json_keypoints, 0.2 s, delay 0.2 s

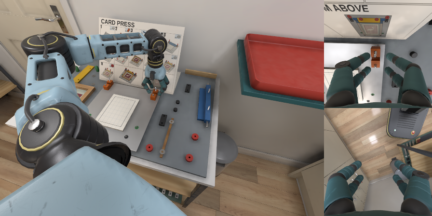R 336 -324 153, 0 0 -100, -13 99 0, 70, tips 19 -43 131, 19 43 131, -19 43 131, -19 -43 131. L 421 438 74, -1 2 -100, 52 -86 -3, 33, tips 19 25 130, 19 -24 131, -19 -25 131, -19 24 131. Base. Head 47 50. Camera 105 57 530, 44 47 -77, 73 -68 0
{"right": {"points": [336.0, -324.2, 272.9, 341.3, -368.5, 152.7, 329.8, -279.1, 153.1], "thumb": [18.6, -43.0, 131.3], "index": [18.6, 43.3, 131.0], "middle": [-18.6, 43.3, 131.0], "ring": [-18.6, -43.3, 131.0]}, "left": {"points": [423.2, 435.4, 193.7, 435.1, 415.5, 73.0, 407.8, 460.8, 74.4], "thumb": [18.9, 24.8, 130.0], "index": [18.6, -24.4, 130.9], "middle": [-18.6, -24.6, 130.9], "ring": [-18.6, 23.9, 130.6]}, "base": [0.0, 0.0, 0.000], "head": [0.818, 0.872]}

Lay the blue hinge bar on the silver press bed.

{"right": {"points": [336.4, -324.7, 272.6, 341.6, -368.7, 152.4, 330.2, -279.5, 152.8], "thumb": [18.6, -43.2, 131.3], "index": [18.6, 42.9, 130.7], "middle": [-18.6, 42.9, 130.7], "ring": [-18.6, -42.8, 130.7]}, "left": {"points": [477.5, 363.7, 223.6, 491.8, 341.2, 103.1, 461.1, 390.0, 104.2], "thumb": [18.9, 26.3, 130.7], "index": [18.6, -27.2, 130.8], "middle": [-18.6, -26.6, 131.0], "ring": [-18.6, 26.7, 130.5]}, "base": [-0.1, 0.1, 0.000]}
